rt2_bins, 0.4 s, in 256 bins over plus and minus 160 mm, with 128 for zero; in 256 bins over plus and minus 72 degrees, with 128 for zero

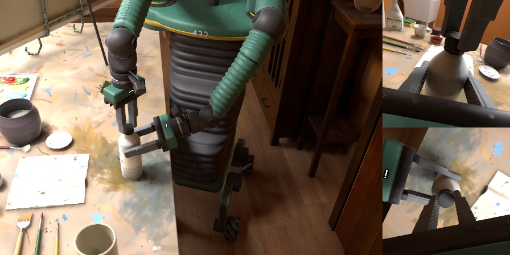R 633 -103 194, 1 -1 -100, 91 -42 1, 28. L 637 -109 121, 47 -85 -25, -87 -48 0, 61. Camera 1477 291 944, -75 -18 -63, -26 97 3

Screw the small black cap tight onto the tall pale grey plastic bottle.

0 128 128 128 129 128 128 145 128 128 128 129 128 128 61
